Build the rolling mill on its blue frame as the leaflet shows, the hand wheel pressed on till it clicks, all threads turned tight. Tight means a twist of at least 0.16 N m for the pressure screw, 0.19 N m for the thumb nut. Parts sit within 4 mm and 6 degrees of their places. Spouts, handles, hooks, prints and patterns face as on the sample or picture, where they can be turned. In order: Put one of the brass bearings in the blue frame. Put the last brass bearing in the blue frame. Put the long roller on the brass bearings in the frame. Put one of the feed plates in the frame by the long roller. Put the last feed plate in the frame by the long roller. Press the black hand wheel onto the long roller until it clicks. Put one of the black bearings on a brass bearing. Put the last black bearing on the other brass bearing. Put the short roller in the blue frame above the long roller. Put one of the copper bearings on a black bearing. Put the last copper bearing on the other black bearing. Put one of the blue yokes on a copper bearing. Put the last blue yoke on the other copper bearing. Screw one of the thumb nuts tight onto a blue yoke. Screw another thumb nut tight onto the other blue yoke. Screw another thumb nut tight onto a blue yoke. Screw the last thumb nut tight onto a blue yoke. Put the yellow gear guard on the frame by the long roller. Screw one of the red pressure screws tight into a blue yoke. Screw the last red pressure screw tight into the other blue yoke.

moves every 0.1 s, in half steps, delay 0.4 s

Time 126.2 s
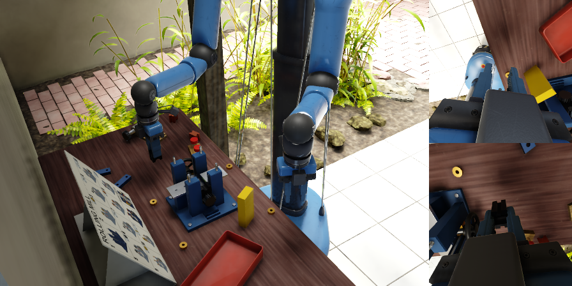C537 R436715527500600500446500584024e481660594 L541707458500600500400500496030e573661531

B467527500
B471524499
R494502499 L493500497 B478519499
B485512500
hold
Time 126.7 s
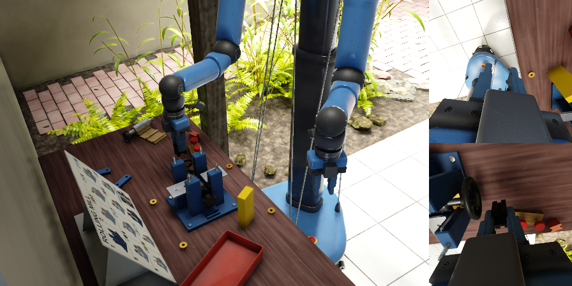C537 R459714533499600500446500584024e503660599 L564707463499600500400499496030e594661536

hold
hold
hold
hold
hold
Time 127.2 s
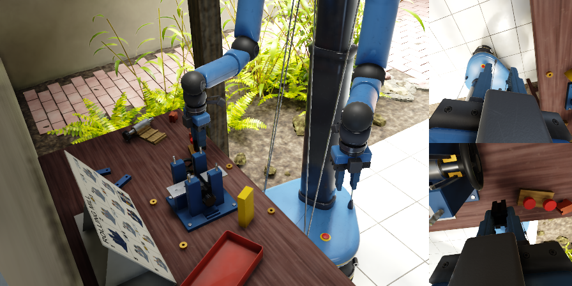C537 R473714536499600500446499584024e517660602 L578707466499600500400499496030e608661539

hold
hold
hold
hold
R490492492
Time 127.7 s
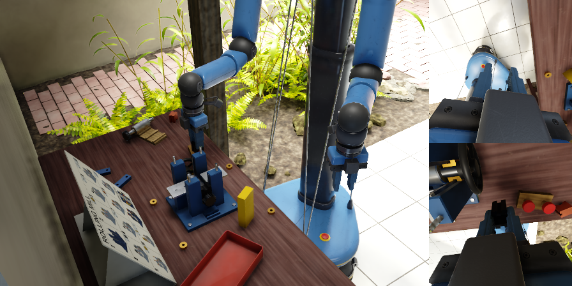C537 R471714536500600500446500584024e516660602 L576707466500600500400500496030e607661539

R482480483500502500500
R470464470
R461452456500504500500
R460446440500504500500
R468448427500504500500
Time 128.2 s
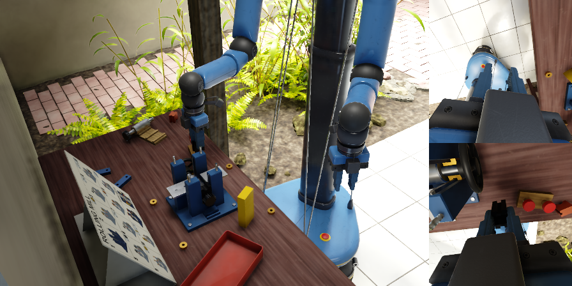C537 R471714535500600500446500584024e516660602 L576707466500600500400500496030e607661539

R492460423500504500500
R514474431500504500500
R520490451
R513500469497502499500
R507502486
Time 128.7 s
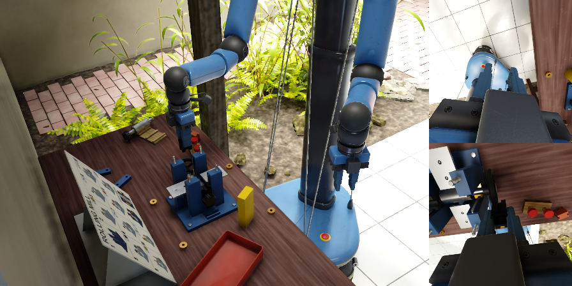C537 R462702522500600500449500586024e506653587 L576707466500600500400500496030e607661539

hold
R498498501500500500500
hold
R501500502
R504506502
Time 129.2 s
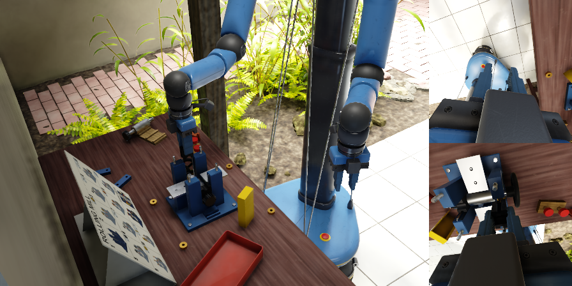C537 R465700509500600500451500587024e504648579 L577707466500600500400500496030e607661539

R504514502501500502500
R501522502
R500528500
R500542500
R501556502
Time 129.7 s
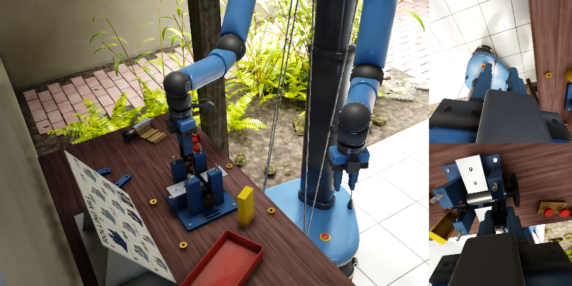C537 R465700510500600500451500587024e504648579 L576707466500600500400500496030e607661539

R501560502
R501554502
R500540500
R500526500
R500510500
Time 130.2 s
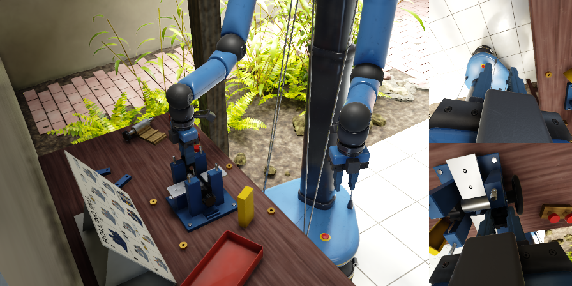C537 R465711510500600501451499587024e505648579 L576707466500600500400500496030e607661539

R501502502
hold
hold
R501502502502500499510
R501502502502500499507
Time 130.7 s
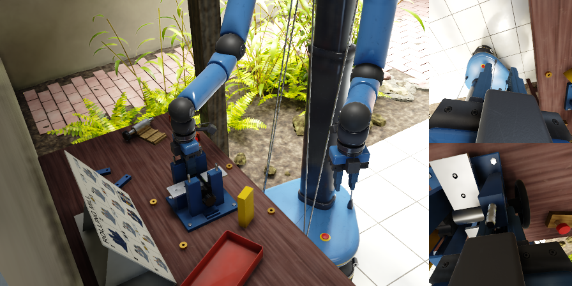C537 R465721510500600500451500587024e504647578 L576707466500600500400500496030e607661539

hold
R501502502500500500500
hold
hold
hold
